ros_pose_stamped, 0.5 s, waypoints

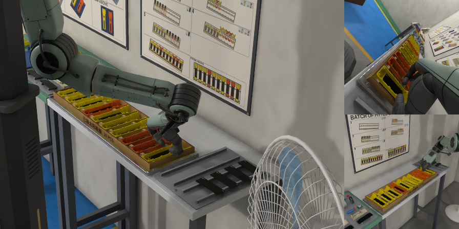R 273 -311 28, 29 -15 -95, 51 86 2, 16, tips 23 32 129, 23 80 130, 8 53 81, -13 50 72. Base. Camera -1048 -806 870, 83 31 -46, 36 -93 2
pose: {position: {x: 0.2733, y: -0.3108, z: 0.0283}, orientation: {x: 0.260, y: 0.951, z: -0.032, w: 0.162}}
gripper: {position: 0.0155}
thumb: {thumb_x: 0.0227, thumb_y: 0.0317, thumb_z: 0.1287}
index: {index_x: 0.0230, index_y: 0.0802, index_z: 0.1305}
middle: {middle_x: 0.0080, middle_y: 0.0525, middle_z: 0.0809}
ring: {ring_x: -0.0133, ring_y: 0.0499, ring_z: 0.0716}
base: {forward: 0.0000, left: 0.0000, turn_left: 0.000}

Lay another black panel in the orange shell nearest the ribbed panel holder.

pose: {position: {x: 0.2526, y: -0.3433, z: 0.0530}, orientation: {x: 0.393, y: 0.908, z: -0.040, w: 0.135}}
gripper: {position: 0.0157}
thumb: {thumb_x: 0.0227, thumb_y: 0.0312, thumb_z: 0.1287}
index: {index_x: 0.0225, index_y: 0.0808, index_z: 0.1304}
middle: {middle_x: 0.0080, middle_y: 0.0523, middle_z: 0.0889}
ring: {ring_x: -0.0133, ring_y: 0.0488, ring_z: 0.0798}
base: {forward: -0.0001, left: 0.0000, turn_left: 0.000}
